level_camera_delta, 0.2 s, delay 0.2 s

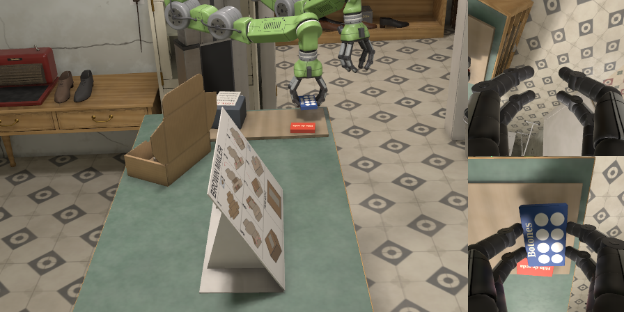R 193 875 1925, 0 100 0, 100 0 -1, 50, tips 18 -35 146, 18 32 146, -18 32 146, -18 -34 146. L 370 799 2009, 9 98 -19, 90 0 43, 30, tips 18 23 146, 18 -23 146, -18 -22 146, -18 23 146. Base. Camera 949, -3 49 87, 100 6 0

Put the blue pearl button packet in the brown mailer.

R488450498500497500485t500507499i500485496m500484496r500519496 L500500500500500500501t500500500i500500500m500500500r500500500 B500500500
